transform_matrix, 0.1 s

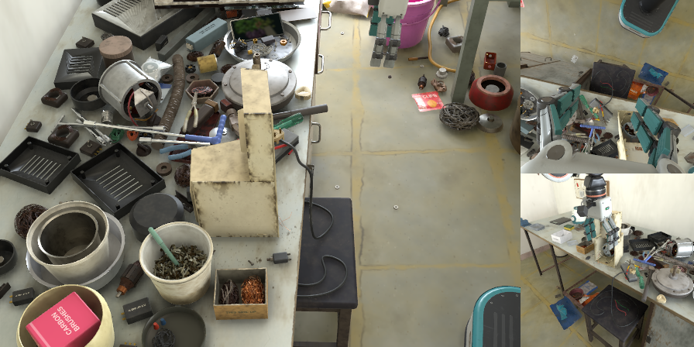R 598 -148 327, 9 2 -100, -17 99 0, 100. Camera 526 963 1114, 21 -65 -73, -96 -26 -5
matrix: -0.982 -0.165 0.092 0.598 -0.164 0.986 0.020 -0.148 -0.094 0.004 -0.996 0.327; gripper: 0.100

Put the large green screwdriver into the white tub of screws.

matrix: -0.954 -0.259 0.151 0.637 -0.256 0.966 0.037 -0.158 -0.155 -0.003 -0.988 0.291; gripper: 0.093
